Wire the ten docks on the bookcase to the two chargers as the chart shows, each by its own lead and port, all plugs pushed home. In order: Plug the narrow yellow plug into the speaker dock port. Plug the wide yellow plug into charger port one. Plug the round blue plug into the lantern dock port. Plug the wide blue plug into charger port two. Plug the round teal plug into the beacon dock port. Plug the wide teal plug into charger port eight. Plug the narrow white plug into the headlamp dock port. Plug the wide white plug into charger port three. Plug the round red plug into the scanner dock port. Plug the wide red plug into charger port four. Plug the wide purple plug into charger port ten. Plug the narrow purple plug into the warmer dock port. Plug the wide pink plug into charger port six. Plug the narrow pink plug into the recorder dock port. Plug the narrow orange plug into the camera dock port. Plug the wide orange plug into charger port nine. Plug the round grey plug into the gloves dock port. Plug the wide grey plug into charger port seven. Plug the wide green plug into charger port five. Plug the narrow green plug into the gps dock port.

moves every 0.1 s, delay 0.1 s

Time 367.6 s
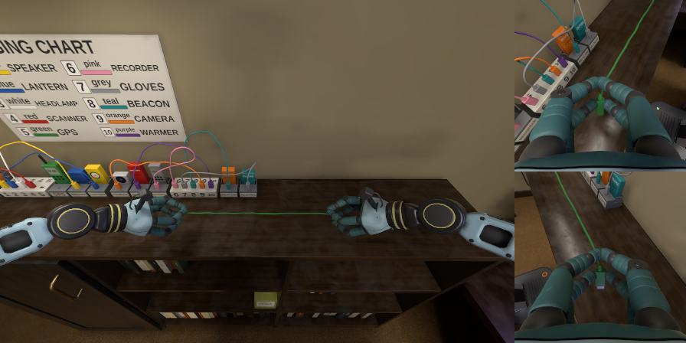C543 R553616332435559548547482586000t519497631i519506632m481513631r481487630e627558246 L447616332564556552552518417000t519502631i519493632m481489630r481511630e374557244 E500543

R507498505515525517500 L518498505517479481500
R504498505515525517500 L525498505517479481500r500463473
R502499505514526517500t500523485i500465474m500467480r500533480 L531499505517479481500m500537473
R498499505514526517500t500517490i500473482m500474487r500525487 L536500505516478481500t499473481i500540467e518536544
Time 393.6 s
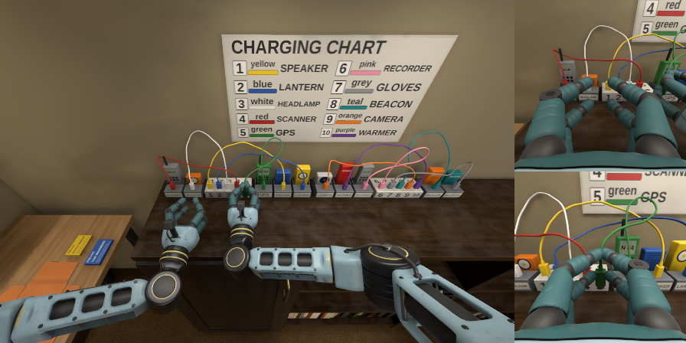C543 R490619359500495600600498500000t519498630i519506632m481514631r481487631e562598286 L451616339499502600600500501018t519517631i519483631m481483631r481517631e388588257 E500543

R503502530e489492506 L490497499
R504501516 L499499499
hold
hold
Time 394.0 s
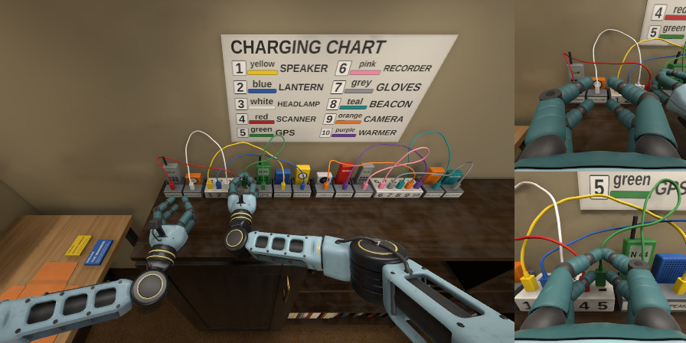C543 R489621370499496600600499501000t519498630i519506632m481514631r481487631e556596287 L446615339499501600600500501018t519517631i519483631m481483631r481517631e383584253 E500543

R501499499
hold
hold
hold
R502499499 L502499499
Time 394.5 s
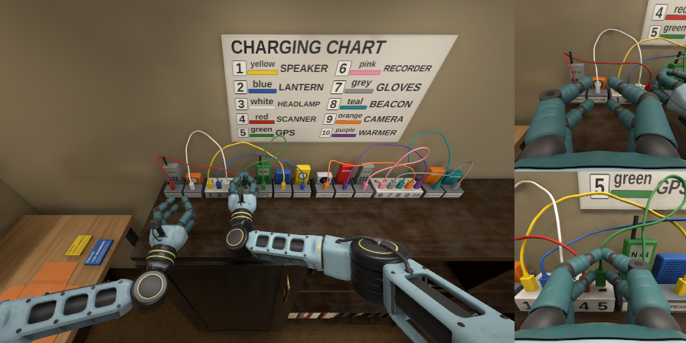C543 R489621370499496600600498501000t519498630i519506632m481514631r481487631e556595288 L445615339499501600600500501018t519517631i519483631m481483631r481517631e384584253 E500543

R504499499 L503499499
L503499499
hold
hold
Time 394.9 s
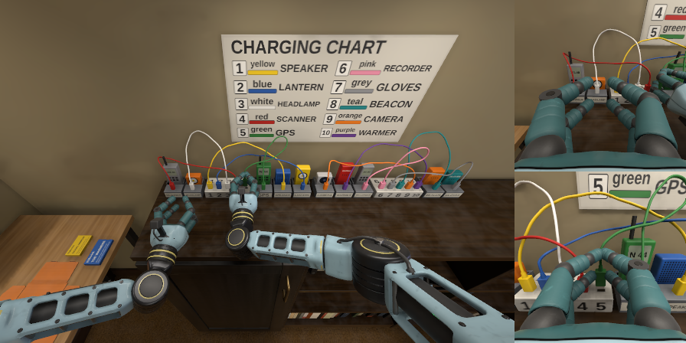C543 R490621370499496600600498501000t519498630i519506632m481514631r481487631e557595288 L446615339499501600600500501018t519517631i519483631m481483631r481517631e384584254 E500543

hold
R501500500
R502501500
R502502500
R502503499
R501504499
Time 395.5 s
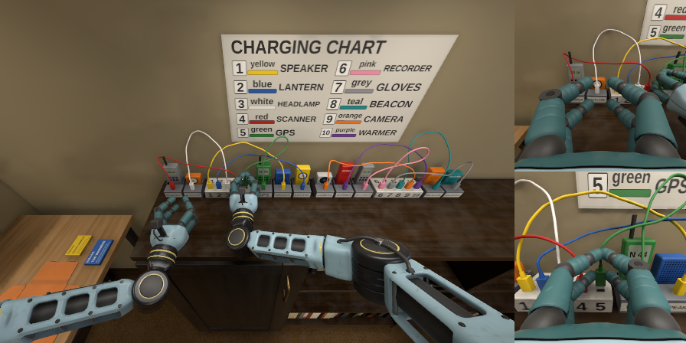C543 R490621370499496600600498501000t519498630i519506632m481514631r481487630e557596288 L446615339499501600600500501018t519517631i519483631m481483631r481517631e384584254 E500543

R500504499
R500505500
R500506500
R500507500
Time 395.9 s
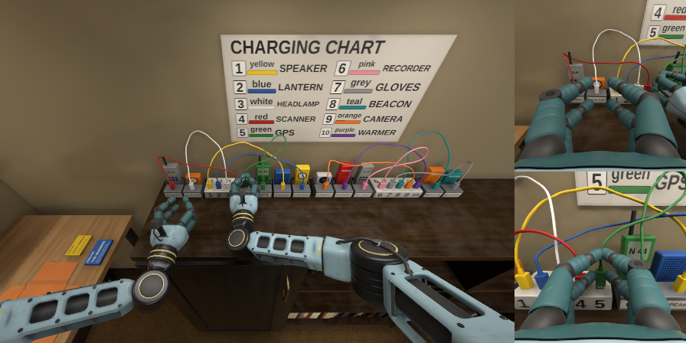C543 R490622370499496600600499501000t519498630i519506632m481514631r481488630e556596288 L446615339499501600600500501018t519517631i519483631m481483631r481517631e383584254 E500543

R501509500
R501510501
R501511501
hold
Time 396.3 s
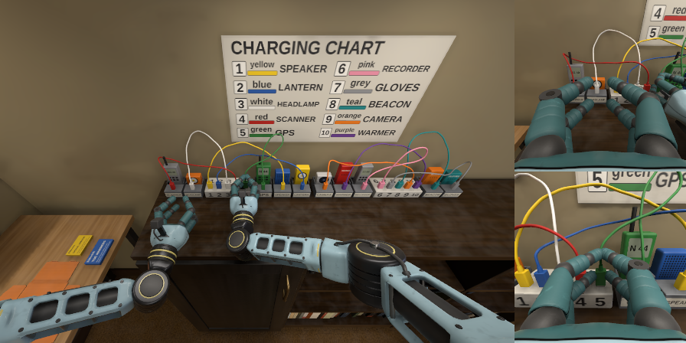C543 R490624371499495600600499501000t519498630i519506632m481514631r481488630e555597288 L446615340499501600600500501018t519517631i519483631m481483631r481517631e384584255 E500543

hold
R501506502
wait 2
R501504500t500527482i500459467m500461473r500538473
R502503499t500519488i500468477m500468481r500531481
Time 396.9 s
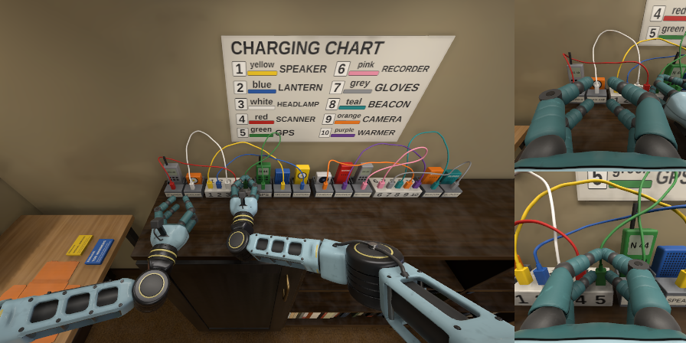C543 R490625371499495600600499501000t519498630i519506632m481514631r481488630e554597288 L446615340499501600600500501018t519517631i519483631m481483631r481517631e384584255 E500543

Rt500502497i500489492m500485494r500514494
R502502499t500490500i500506498m500499500r500499500
Rt500488501i500508500m500501501r500498501
R501502498
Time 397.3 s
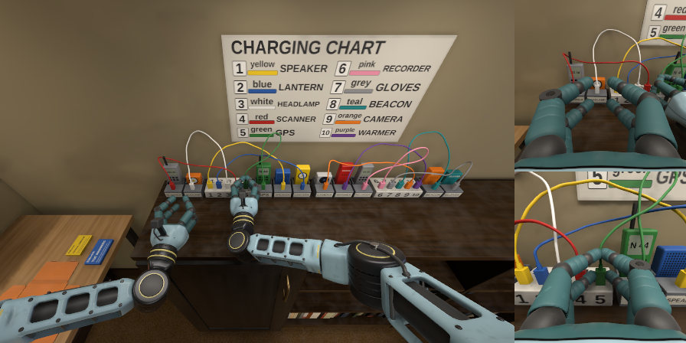C543 R490625370499495600600499501000t519494630i519507631m481515631r481487631e555597287 L446615339499501600600500501018t519517631i519483631m481483631r481517631e384584255 E500543

R501502497t500495501i500505501m500499500
R501502495t500499500r500499500
R501501491m500498499
R501500485e505501500
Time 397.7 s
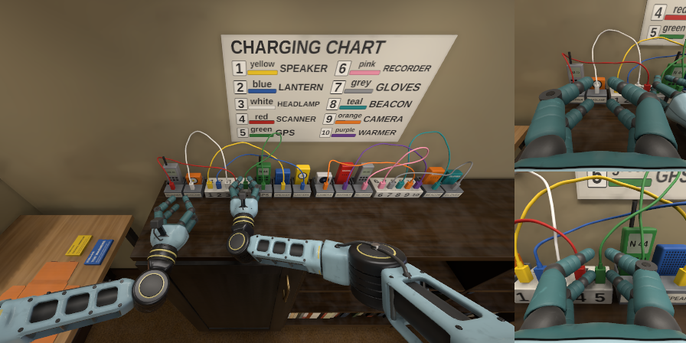C543 R490625369499496600600499501013t519485631i519514631m481516632r481485631e555597286 L446615339499501600600500501018t519517631i519483631m481483631r481517631e384584254 E500543

R502499473e509503498
R502498462r500501500e512506496
R502496449e514509492
R502494442e514510490
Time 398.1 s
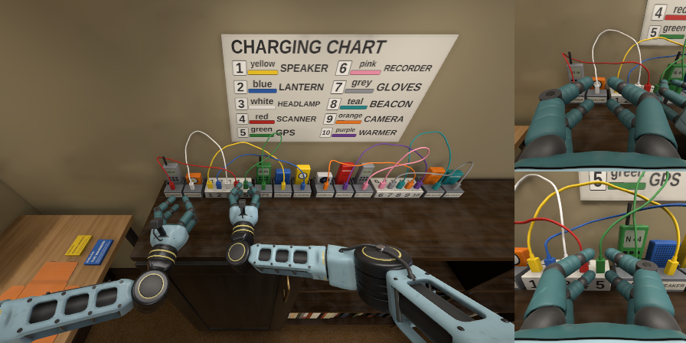C543 R490625361499496600600498501013t519485631i519514631m481514631r481485631e559599285 L446615339499501600600500501018t519517631i519483631m481483631r481517631e384584254 E500543

R502494445e510510490
R501495456e505508492
R501497473
hold
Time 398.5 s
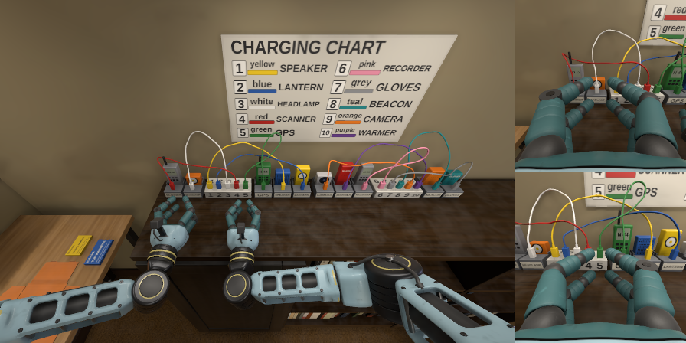C543 R490624342498497600600499502013t519485631i519514631m481514631r481486631e564602282 L446615339499501600600500501018t519517631i519483631m481483631r481517631e384584254 E500543

hold
hold
hold
hold
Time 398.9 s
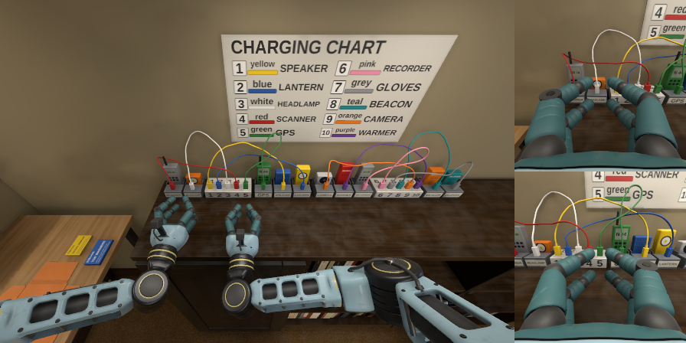C543 R491623339499496600600498501013t519485631i519514631m481514631r481486631e564603281 L446615339499501600600500501018t519517631i519483631m481483631r481517631e384584254 E500543

hold
R500500498
hold
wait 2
R514496494t500494500i500506500m500506500r500494500 L502499494t500507500i500493500m500493500r500507500
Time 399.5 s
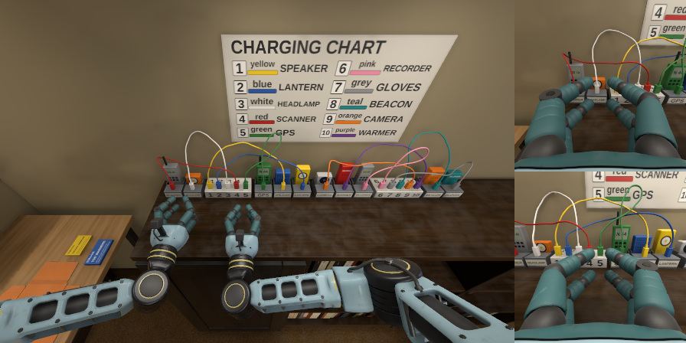C543 R490623339499496600600498501013t519485631i519514631m481514631r481486631e564603281 L446615339499501600600500501018t519517631i519483631m481483631r481517631e384584254 E500543

R530493490t500484500i500516500m500516500r500484500 L502498489t500513500i500487500m500487500r500514500
R549489484499500500500e548492497 L502497483
R562487480e559486494 L502496479
R569485478499501501500e564481489 L501496477501499501500i500496500m500496500
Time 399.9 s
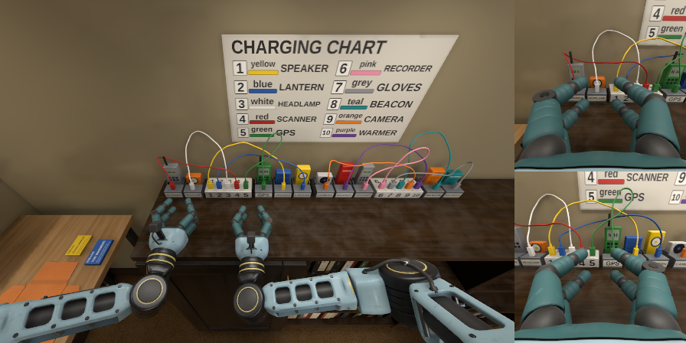C543 R499622336498497600600498502036t519473631i519525632m481525631r481474632e574602281 L446615336499501600600500501038t519528631i519473631m481473631r481527631e383584252 E500543

R570485478499501501500e565477482 L501496476
R570485479m500501500e564473476 L501497476
R568485479500501501500e561469470 L501497477
R559487482500501501500e550470470 L501497480
